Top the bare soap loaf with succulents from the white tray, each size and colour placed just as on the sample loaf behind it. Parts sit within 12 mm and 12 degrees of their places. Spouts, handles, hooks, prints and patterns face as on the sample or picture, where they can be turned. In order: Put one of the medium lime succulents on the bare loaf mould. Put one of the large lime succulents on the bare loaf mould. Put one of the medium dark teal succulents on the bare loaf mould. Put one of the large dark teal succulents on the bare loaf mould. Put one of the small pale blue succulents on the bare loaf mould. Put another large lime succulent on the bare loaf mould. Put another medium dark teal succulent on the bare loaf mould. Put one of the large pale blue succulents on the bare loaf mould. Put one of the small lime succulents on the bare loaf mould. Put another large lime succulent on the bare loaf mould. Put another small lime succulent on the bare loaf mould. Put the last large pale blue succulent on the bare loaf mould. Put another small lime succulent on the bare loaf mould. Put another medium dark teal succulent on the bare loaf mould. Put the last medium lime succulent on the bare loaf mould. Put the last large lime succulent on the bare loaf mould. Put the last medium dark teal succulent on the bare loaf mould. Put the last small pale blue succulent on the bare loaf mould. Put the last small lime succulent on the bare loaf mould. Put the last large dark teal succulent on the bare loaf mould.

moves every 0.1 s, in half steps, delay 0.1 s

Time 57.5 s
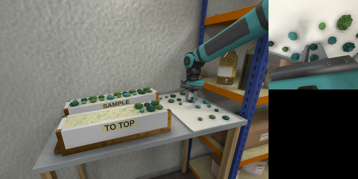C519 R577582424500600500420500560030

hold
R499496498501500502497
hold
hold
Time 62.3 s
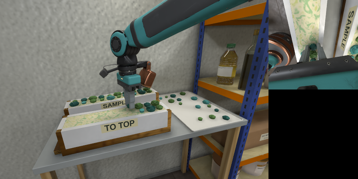C519 R493559369500600499453501588025

hold
R501500498
hold
hold
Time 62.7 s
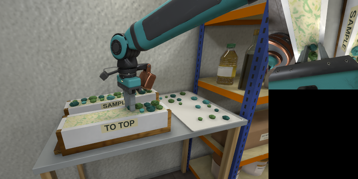C519 R493560369500600500453500588033

hold
R503486499
R504472500
R508452502
R514444508500496500515
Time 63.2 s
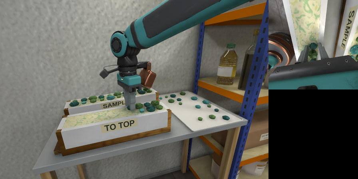C519 R493558369500600500453500588033

R529452518500492500500
R547470530500486500500
R570490546500478500500
R593500560500470500500
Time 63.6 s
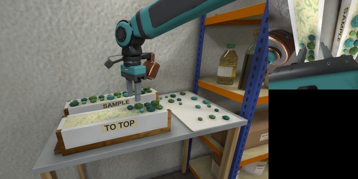C519 R499551373500600500448500585048

R606506568500466500500
R612510571500466500500
R610516571501466498500
R610522572501466499500
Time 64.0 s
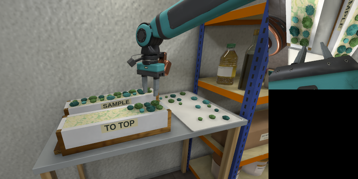C519 R517552385499600499431500572048

R607528571501466499500
R606532571500466500500
R606536572502466499500
R607538571502466499500
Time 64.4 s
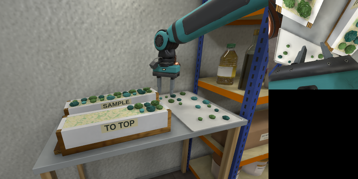C519 R536558399500600499417500556048

R608538569502466499500
R607536568500466500500
R606536571502466499500
R607538572502466499500
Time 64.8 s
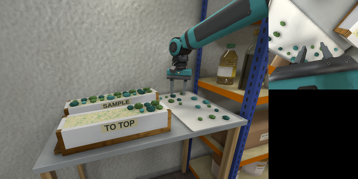C519 R556565412500600499407500537048

R606538570502466499500
R604536569500468500500
R598532563500470500500
R586530557502474500500
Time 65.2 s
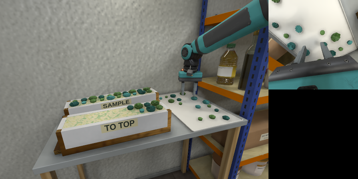C519 R575572425500600499401500516048

R564522541502480500500
R543514526502486500500
R521506513
hold
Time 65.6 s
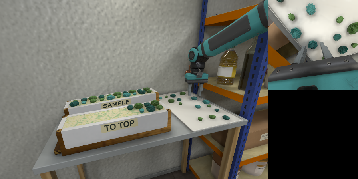C519 R586577432499600500400499504048

hold
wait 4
R498496498
hold
hold
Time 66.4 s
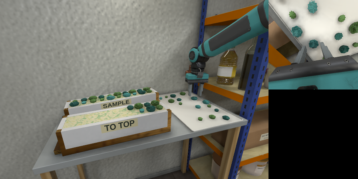C519 R586577433500600500400500504048

R500498498
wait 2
R500508498
R500518498
R500524500
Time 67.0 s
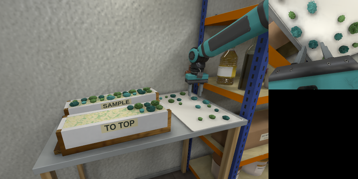C519 R586578432500600500400500504048

R502522500500500500497
R502516500500500500496
R500510498500500500497
R500504498
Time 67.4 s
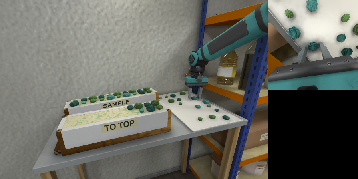C519 R586582433500600500400500504044

R500500498500500500497
hold
R500498498500500500497
hold
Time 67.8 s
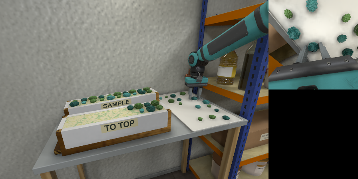C519 R586582433500600500400500504039

R500498498500500500497
hold
R500498500500500500497
hold
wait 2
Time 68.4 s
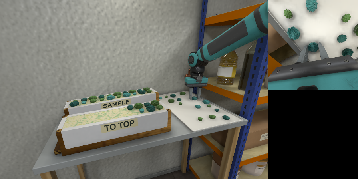C519 R586582433500600500400500504034

R502486498
R500470498
R496448494
R488438488500502500500
R471440473500504500500
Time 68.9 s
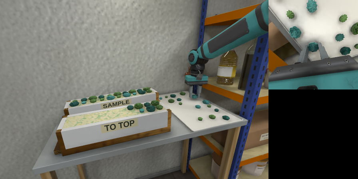C519 R585578432500600500400500504034

R452450460500506500500
R429458441500510500500
R412464429500512500500
R402464419500514500500
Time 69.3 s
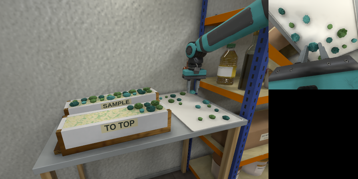C519 R578569426500600500400500507034

R399466415500514500500
R400464417500514500500
R399464417500514500500
R401464417500514502500
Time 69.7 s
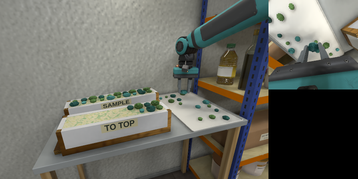C519 R560563412501600500401501516034

R401466417500514502500
R401466417498514502500
R401466418498514500500
R400470418498514500500
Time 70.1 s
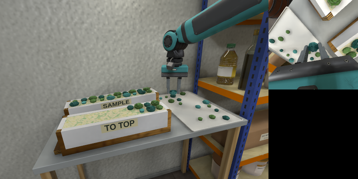C519 R541557397500600501403500525034

R400476416500514500500
R399484416501514502500
R398492416499514503500
R398496415499514503500
